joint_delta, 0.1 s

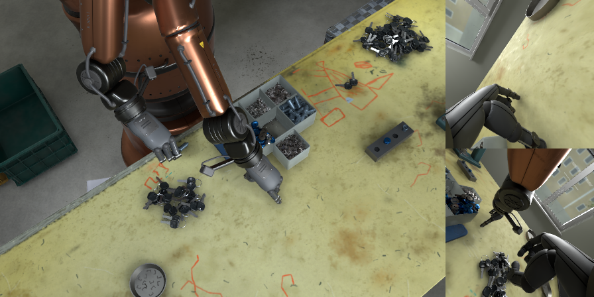R joints -41 59 -53 128 -35 -46 36, 481 -123 136, 14 6 -99, 95 27 15, 5, tips 14 27 91, 15 52 92, 5 37 62, -9 34 56. L joints -37 90 -44 70 -12 17 64, 605 39 13, -9 8 -99, -92 -38 6, 58, tips 13 11 103, 13 -83 105, 5 -36 62, -9 -34 55. Torso joints 147. Camera 918 -171 913, -44 17 -88, 46 89 -6

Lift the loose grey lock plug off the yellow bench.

R500500500499499501501501t500500500i500500500m500500500r500500500 L507499510495498506492497t500500501i501508501m500500500r500500500
